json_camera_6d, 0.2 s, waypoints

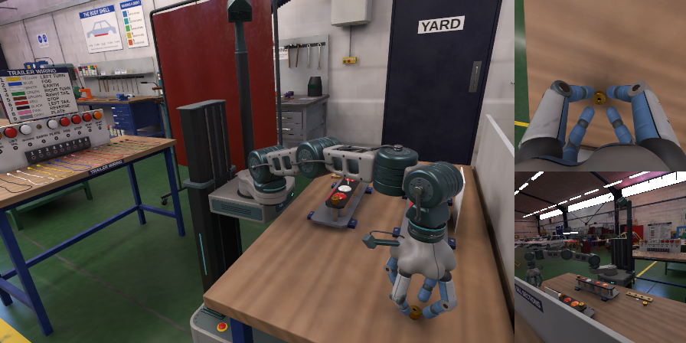R 323 266 611, 7 93 35, 86 -23 45, 38, tips 0 -28 157, 28 0 158, 0 29 157, -29 0 158. Base. Camera 524, -7 -93 -35
{"arm": {"position": [0.323, 0.266, 0.611], "rotation": [-0.506, -0.275, 0.818, 0.860, -0.233, 0.454], "gripper": 0.038, "thumb": [0.000, -0.028, 0.157], "index": [0.028, 0.000, 0.158], "middle": [0.000, 0.029, 0.157], "ring": [-0.029, 0.000, 0.158]}, "base": [0.000, 0.000, 0.000]}

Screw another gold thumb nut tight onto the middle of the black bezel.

{"arm": {"position": [0.325, 0.280, 0.613], "rotation": [-0.505, -0.271, 0.820, 0.861, -0.231, 0.453], "gripper": 0.038, "thumb": [0.000, -0.027, 0.157], "index": [0.028, 0.000, 0.157], "middle": [0.000, 0.029, 0.157], "ring": [-0.028, 0.000, 0.157]}, "base": [0.000, 0.000, 0.000]}
